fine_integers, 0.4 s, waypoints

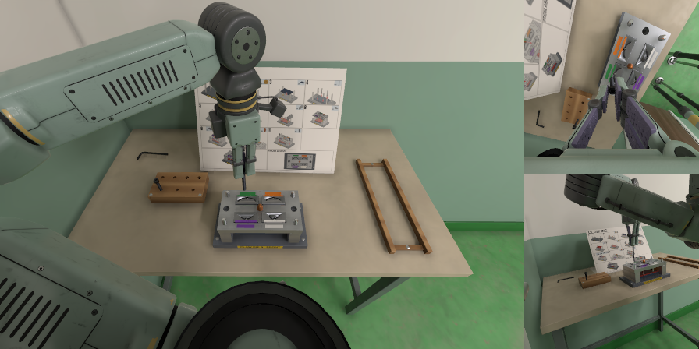R 564 42 190, 0 0 -100, -94 -34 0, 10. Base. Head 0 49. Camera 234 0 545, 66 0 -76, 0 -100 0
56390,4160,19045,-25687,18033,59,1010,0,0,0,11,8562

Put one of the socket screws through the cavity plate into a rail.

53833,-4313,18498,-30162,9017,-36,689,6,2,0,14,8561
